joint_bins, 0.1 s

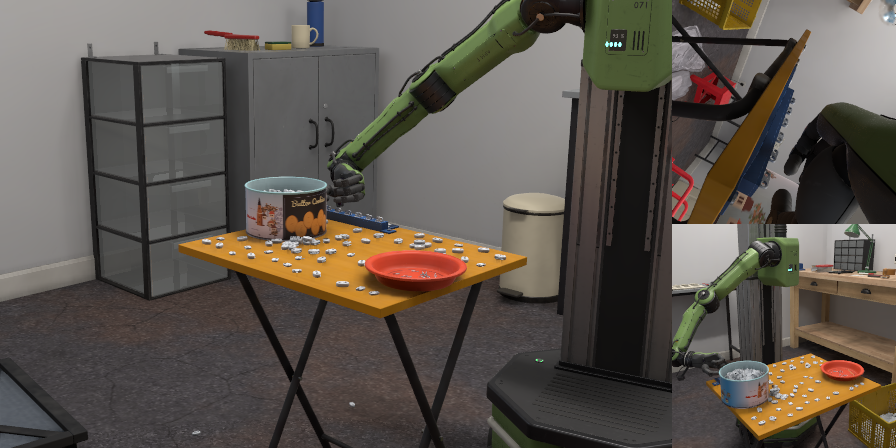R joints -27 54 33 93 -38, 255 -575 43, 98 -16 -12, 16 99 4, 8, tips 18 31 107, 18 63 108, 7 44 74, -10 40 66. Torso joints 539. Base. Camera 1850 352 444, -84 -48 -24, -50 87 1

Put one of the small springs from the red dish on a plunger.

129 127 127 127 128 20 128 128 128 128 128 128 128 128 128 128 128 128 135 128 128 128
